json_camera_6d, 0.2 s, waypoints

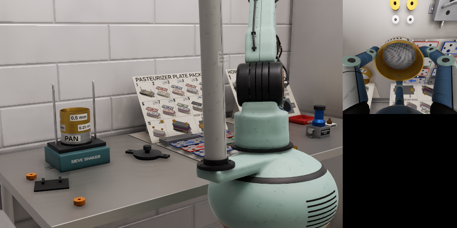R 376 -16 1663, 0 98 20, -100 2 -10, 94, tips 0 -57 147, 49 27 147, -47 26 147. Base. Camera 460, 0 -98 -20
{"arm": {"position": [0.376, -0.016, 1.663], "rotation": [0.098, 0.194, -0.976, -0.995, 0.022, -0.096], "gripper": 0.094, "thumb": [0.000, -0.057, 0.147], "index": [0.049, 0.027, 0.147], "middle": [-0.047, 0.026, 0.147]}, "base": [0.000, 0.000, 0.000]}

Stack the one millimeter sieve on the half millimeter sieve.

{"arm": {"position": [0.328, -0.024, 1.634], "rotation": [0.098, 0.185, -0.978, -0.995, 0.021, -0.096], "gripper": 0.080, "thumb": [0.000, -0.031, 0.144], "index": [0.012, 0.008, 0.138], "middle": [-0.010, 0.007, 0.137]}, "base": [0.000, 0.000, 0.000]}
